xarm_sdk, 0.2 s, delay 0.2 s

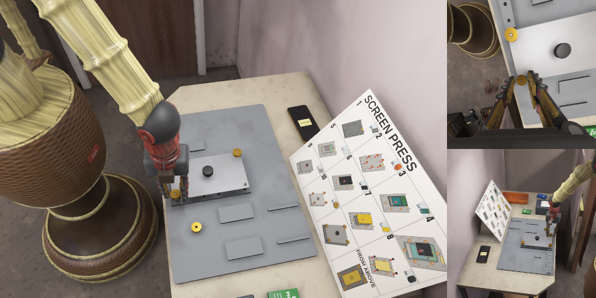R 520 -110 63, 0 0 -100, 96 27 0, 32. Base. Camera 716 -440 779, -12 56 -82, 97 24 2
arm.set_servo_cartesian([519.8, -109.9, 62.8, -179.9, 0.2, 105.5])
arm.set_gripper_position(204)
base.move(0.0, 0.0, 0.0)

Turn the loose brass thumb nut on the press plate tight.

arm.set_servo_cartesian([519.9, -110.4, 63.1, -179.9, 0.1, 157.0])
base.move(0.1, 0.0, 0.0)
